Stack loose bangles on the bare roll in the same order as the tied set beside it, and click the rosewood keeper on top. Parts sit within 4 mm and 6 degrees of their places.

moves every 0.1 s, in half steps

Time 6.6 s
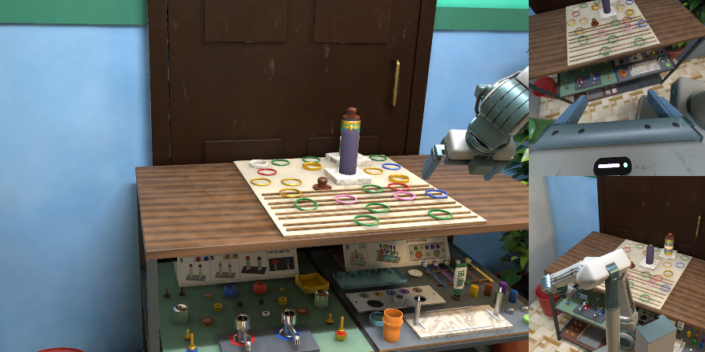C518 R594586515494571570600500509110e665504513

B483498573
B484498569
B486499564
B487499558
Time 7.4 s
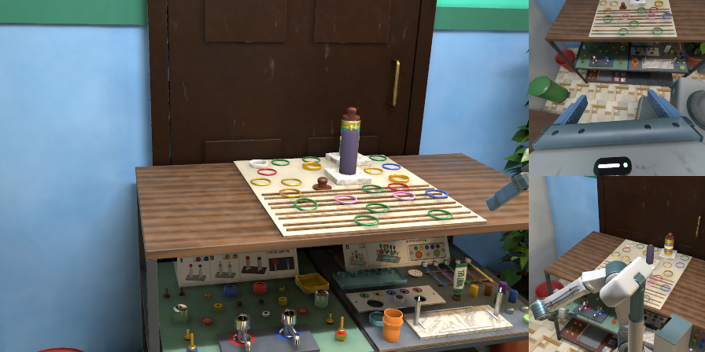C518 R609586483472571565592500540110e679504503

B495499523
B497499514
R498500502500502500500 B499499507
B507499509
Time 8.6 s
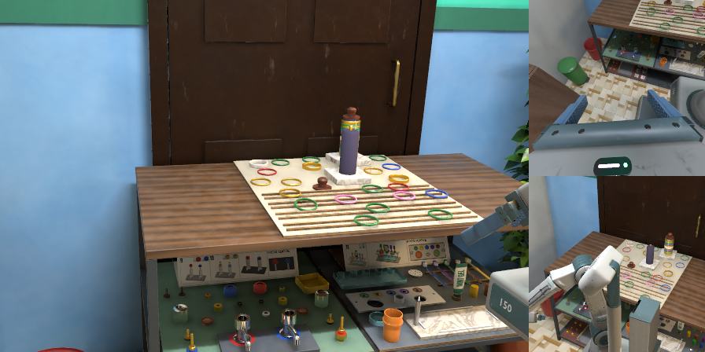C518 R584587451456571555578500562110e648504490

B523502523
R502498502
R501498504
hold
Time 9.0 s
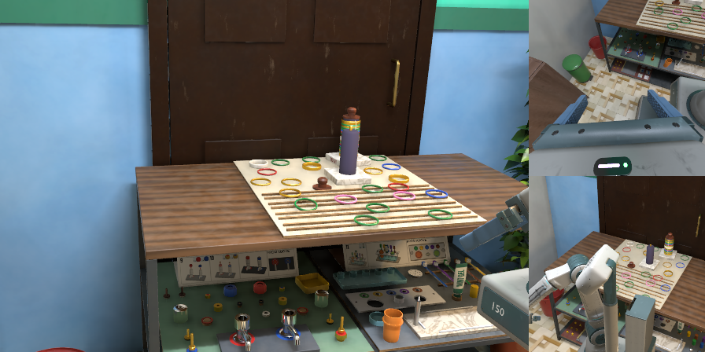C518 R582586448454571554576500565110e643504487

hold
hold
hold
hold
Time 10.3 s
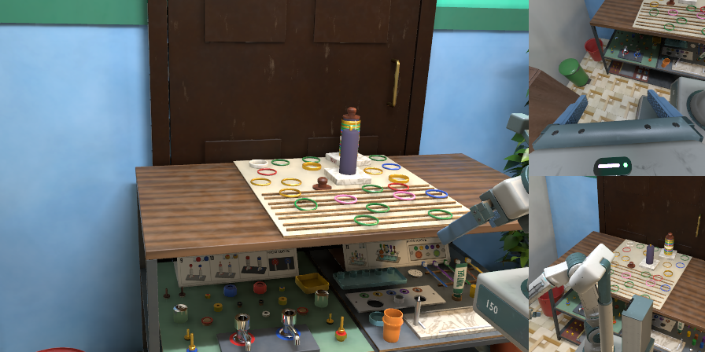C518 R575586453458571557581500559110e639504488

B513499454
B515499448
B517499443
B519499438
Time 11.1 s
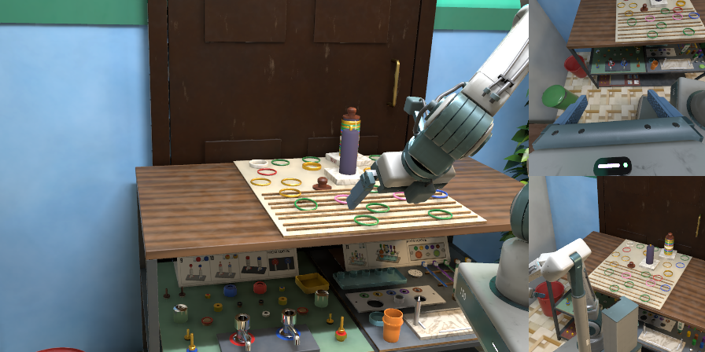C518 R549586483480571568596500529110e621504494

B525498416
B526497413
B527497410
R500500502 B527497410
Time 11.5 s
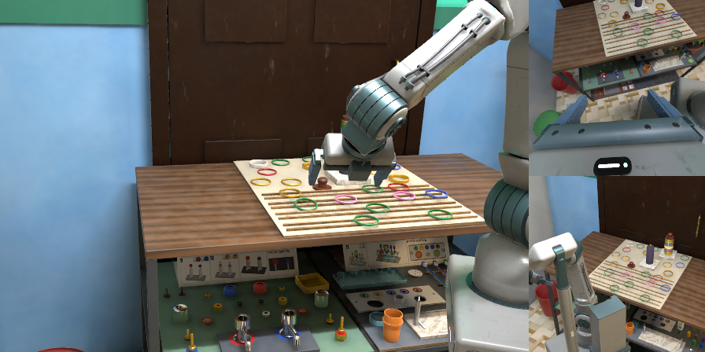C518 R536586509496571570600500505110e609504502

B527497410
B527497410
B528497410
B527497411
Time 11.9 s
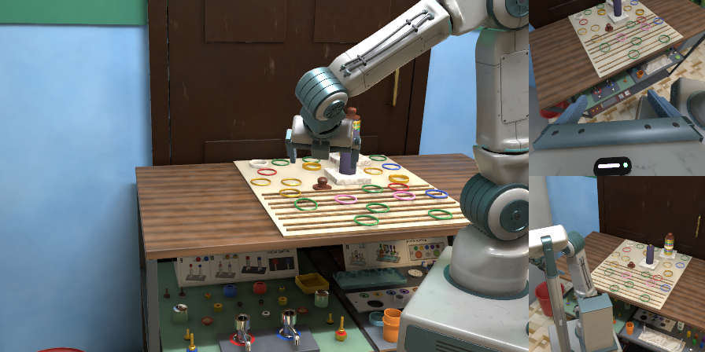C518 R531586539515571569598500479110e599504514

B527497412
B526497414
B526497417
B525497420
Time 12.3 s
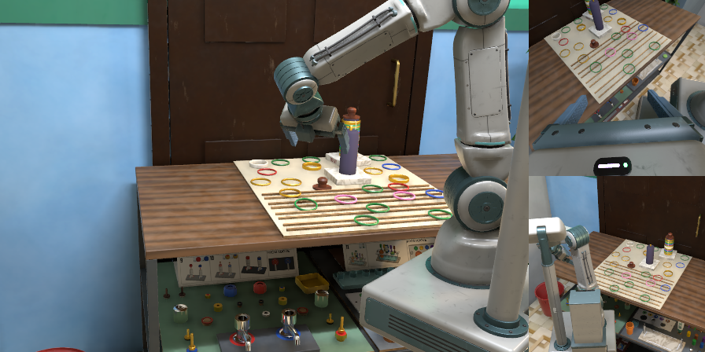C518 R533586569532571563589500455110e593504528

B525497423
B523497426
R500500500 B522498430
B520498434
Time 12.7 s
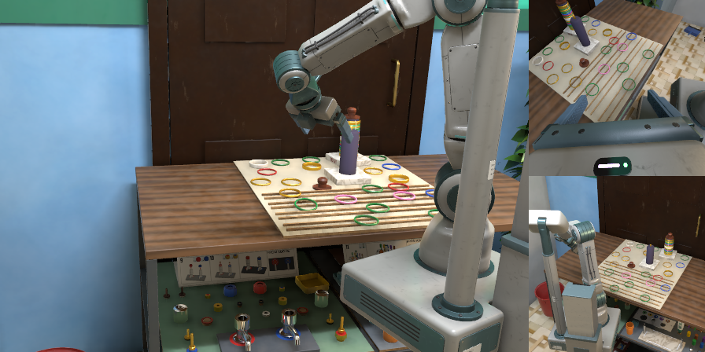C518 R540586594545571555577500437110e590504541

B519498438
B518498441
B516498447
B514498454
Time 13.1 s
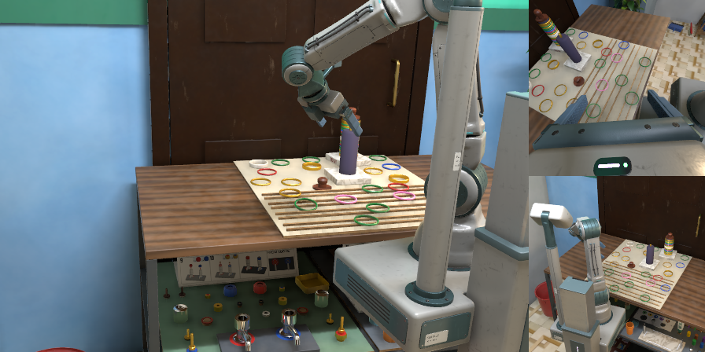C518 R550586612553571546565500424110e590504551

B512498460
B510498465
R498500500 B509498471
B507499477
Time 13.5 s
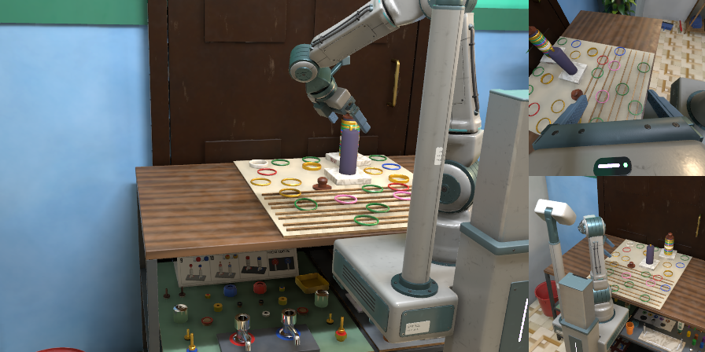C518 R557586622558571540557500418110e590504557

B504499484
R500500498 B502499491
hold
hold
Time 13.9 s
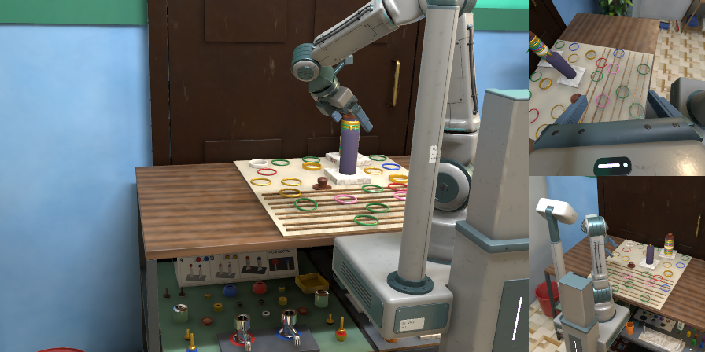C518 R559586625559571539555500416110e591504559

hold
hold
R497508516500500500470 B500500500
R496518538500498500500
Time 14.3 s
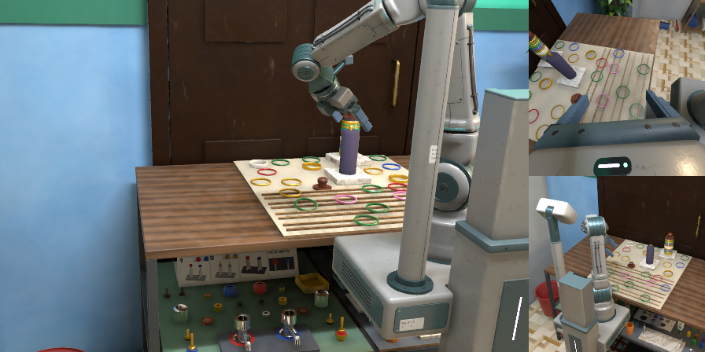C518 R559587626559571539555500416089e590504560

R493532566500496500500
R489544587500494500500
R487550601500492500500
R486552605500490500500
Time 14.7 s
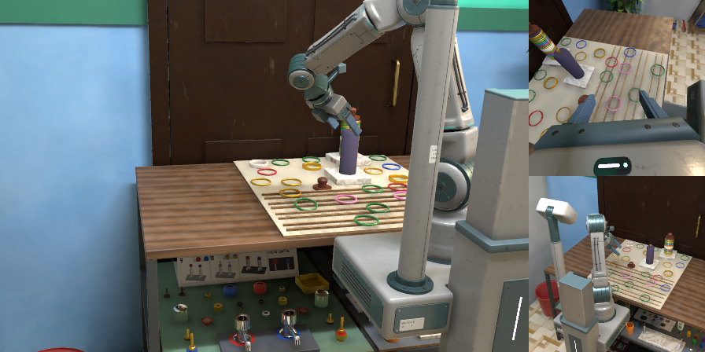C518 R557595642558571541558499418080e581507569

R486552603502488500500
R486552603502488500500
R486550605502488500500
R486550607500488500500
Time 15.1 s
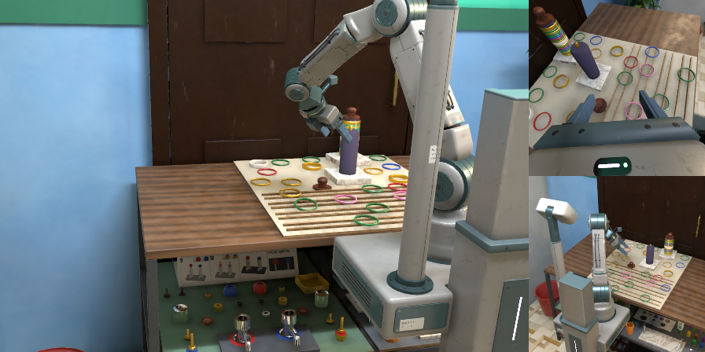C518 R554606663555571545564500423080e571514583

R484550605500486500500
R486550605502486500500
R486548605502486500500
R486548607502486500500
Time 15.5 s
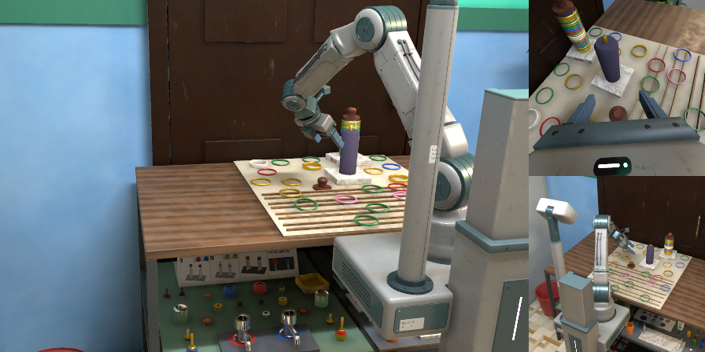C518 R551617685550571550570499429080e564524597

R485546609500486500500
R485544609500488500500
R483544609502488500500
R484544607502488500500
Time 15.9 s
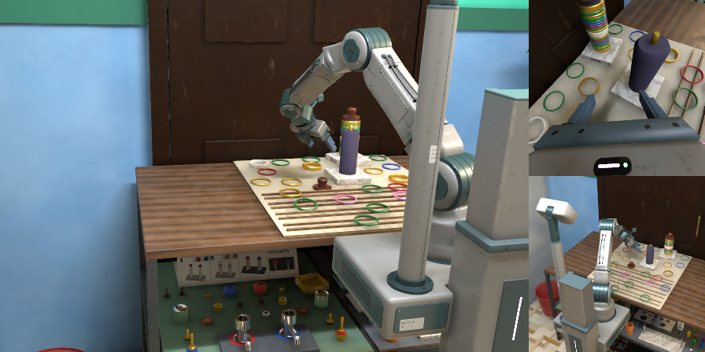C518 R548626707546571553576499435080e561538612

R486540607502490500500
R486538607502490502500
R486536595502492502500
R489530577500494500500
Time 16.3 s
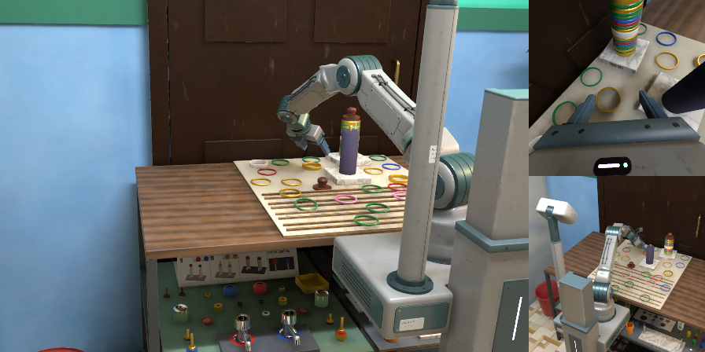C518 R546635728543571556580500440080e560556625

R492520549
R496514526
R498510510502498500500
R499508504
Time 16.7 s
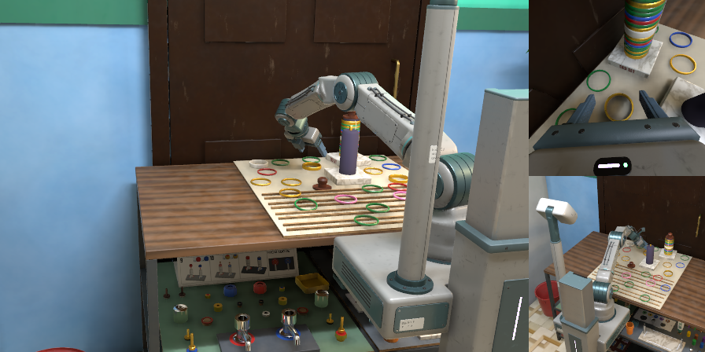C518 R544638735542571557581500441080e560565629

R500506500
hold
R500500500
hold
hold
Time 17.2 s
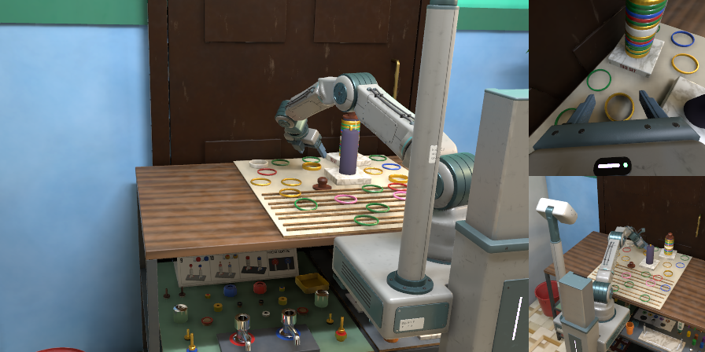C518 R544639735542571557581500441080e560565629

hold
R501516496
R501530494
R501542496
R498540498
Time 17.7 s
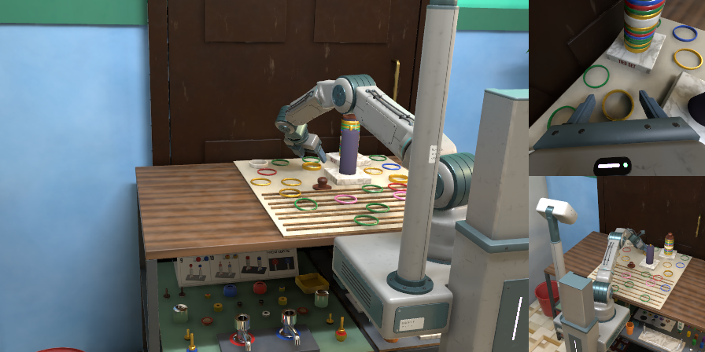C518 R545644734542571557581500441080e559567630

R498536498
R498526498
R500512500
hold
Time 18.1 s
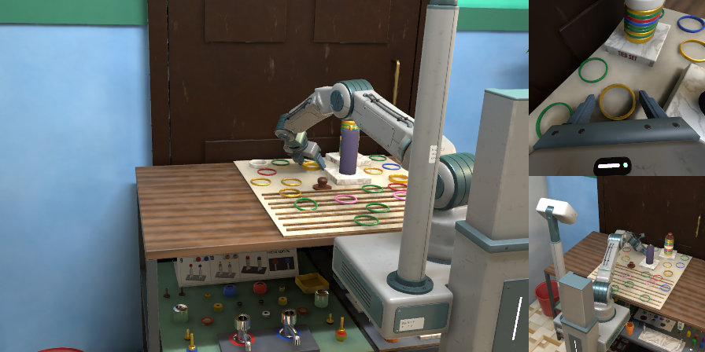C518 R544650734542570557581500441080e558570630

hold
R500502500500500502480
hold
hold
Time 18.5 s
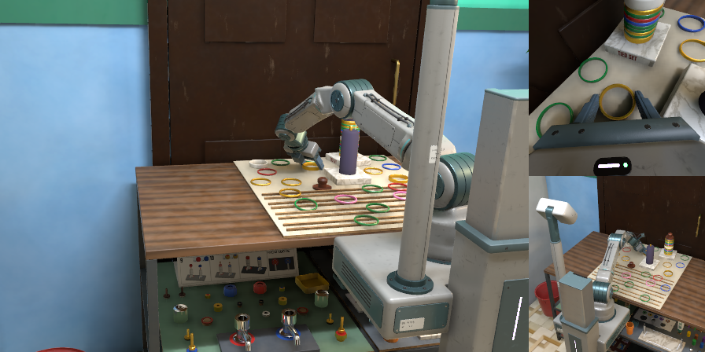C518 R544650734541571557581500441064e558570630

hold
R500494500
R500478500500500500493
R505448497500504500504
R510418490500510500500
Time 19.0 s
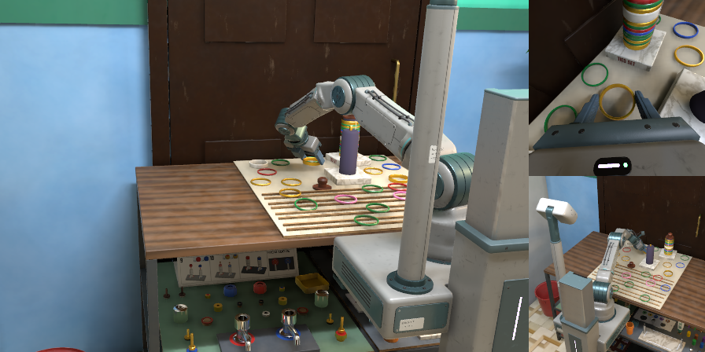C518 R545643734543571556580500440064e559567630

R517402483500518500500
R525396474500526500500
R530398467500530500500
R537402460500534500500
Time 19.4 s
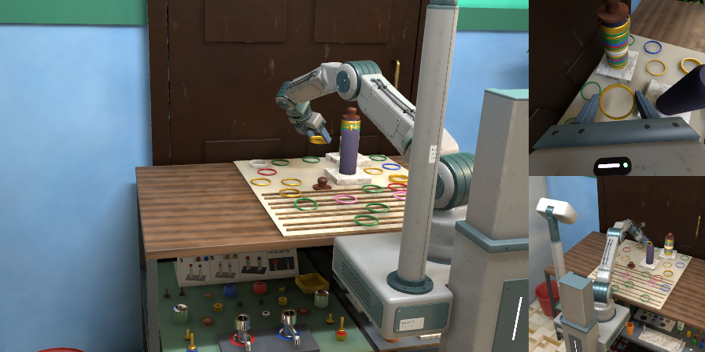C518 R550622728552571548568500427064e560557626

R545408453500536500500
R550414448500536500500
R557422441500532500500
R564436434498528500500
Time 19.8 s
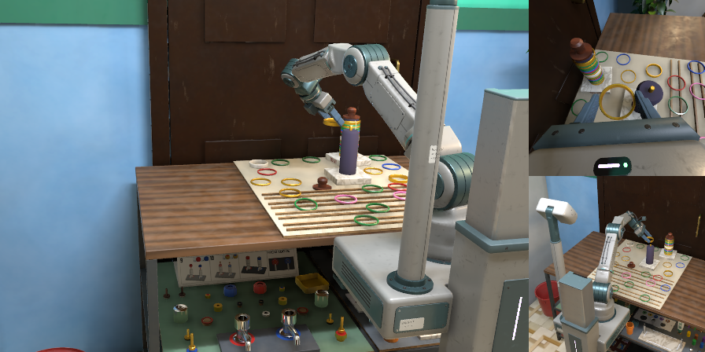C518 R561605717561571535549501413064e563546621

R562458434498522500500
R555482442500514500500
R540500458
R524508476
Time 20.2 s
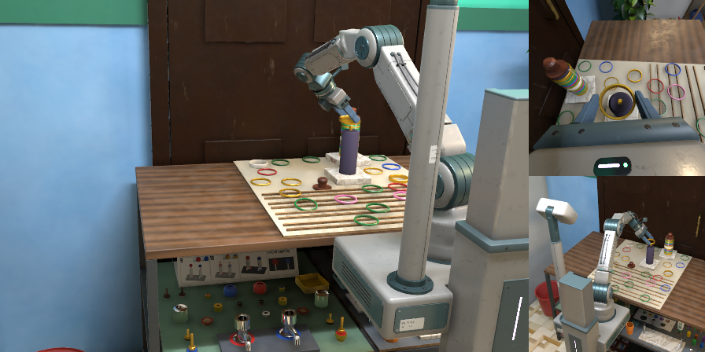C518 R571601706564571530541501409064e569534613

R512512492
R504516499
R504518501
R504518503
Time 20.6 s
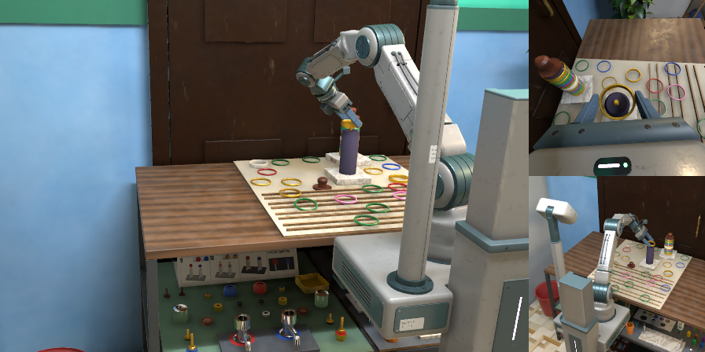C518 R572605706564571529541500409064e569534613

R502514502
R500508502
R500504500
hold
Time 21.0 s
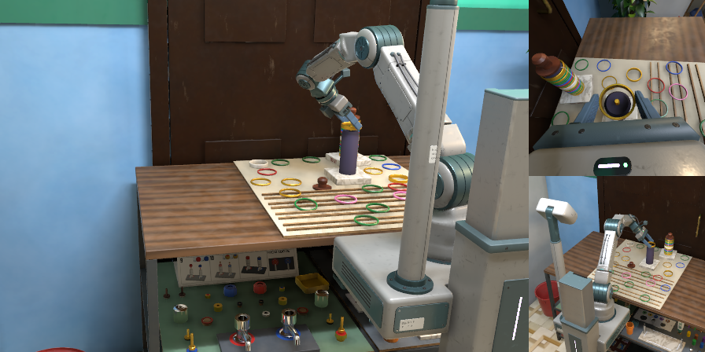C518 R572606706564571529541500409064e569534613

hold
hold
R500506500
R498516502
R498536502
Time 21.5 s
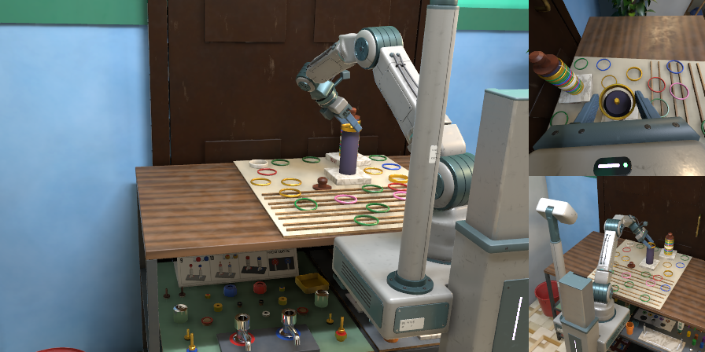C518 R572609706564571529541500409064e569535614

R498556502
R500576500
R500590500
R500594500
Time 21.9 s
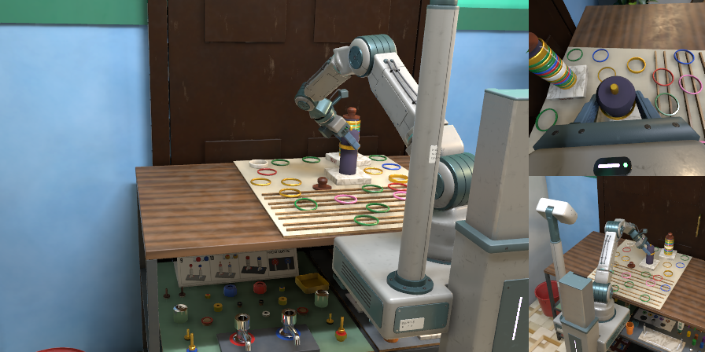C518 R572625706564571529541500409064e566540617

R500594500
R500584500500500500500
R500572502
R500550500
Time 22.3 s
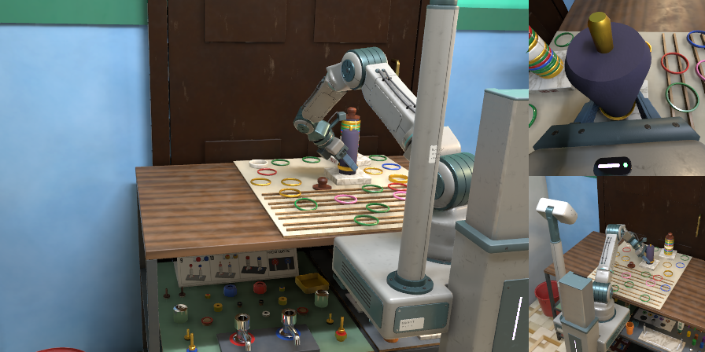C518 R572642706565571529541500409064e563549622

R500530500
R500512500
R500504500
hold
hold
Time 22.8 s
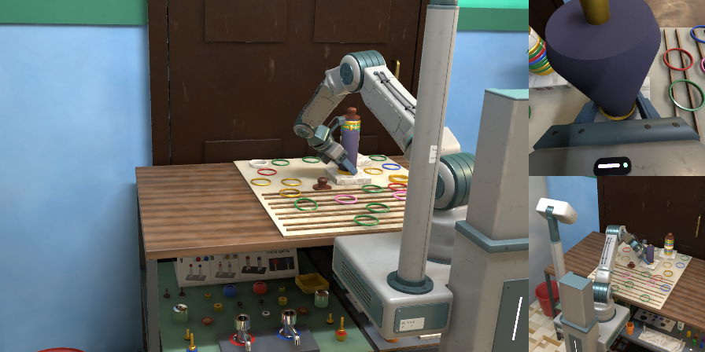C518 R572644706565571529541500409064e562551623

R500504500500500500515
hold
hold
hold
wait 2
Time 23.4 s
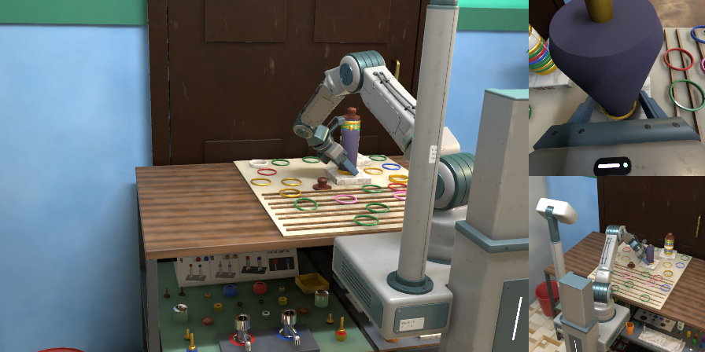C518 R571644707565570529541500409079e562551623

R485504491500496502500
R464504486500490502500
R427498486500478502500
R397492497500468502500
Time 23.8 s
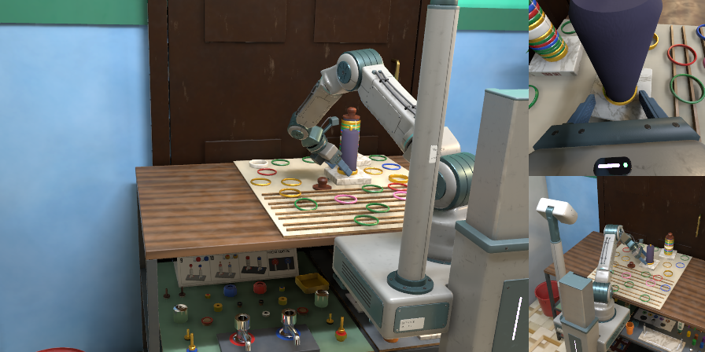C518 R562644705561571536551499414079e560550621

R386482523500456502500
R396476553502448500500
R410474578502442500500
R418474589500440500500
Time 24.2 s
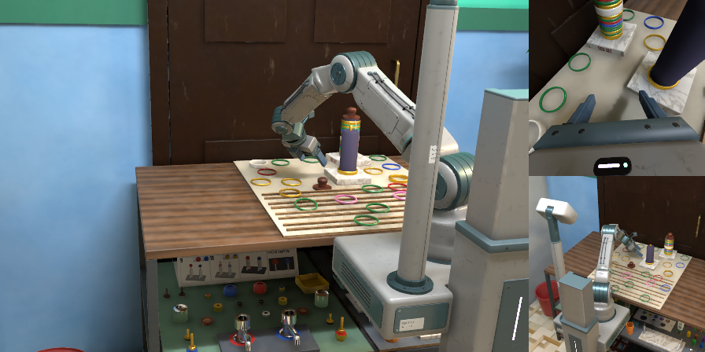C518 R541639716544571556579500439079e556551619

R425474597500440500500
R426480599500440500500
R426488599500444500500
R429494593502452500500
